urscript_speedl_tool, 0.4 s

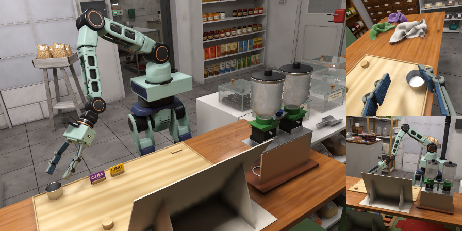R -451 542 796, -39 57 -72, -88 -1 47, 74. Base. Camera 647, -3 41 91, 100 8 0

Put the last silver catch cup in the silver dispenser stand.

speedl(in_tool([-0.023, 0.067, 0.065, -0.08, -0.01, 0.06]), a=5)
rq_move(117)
set_base([0.000, 0.000, 0.000])
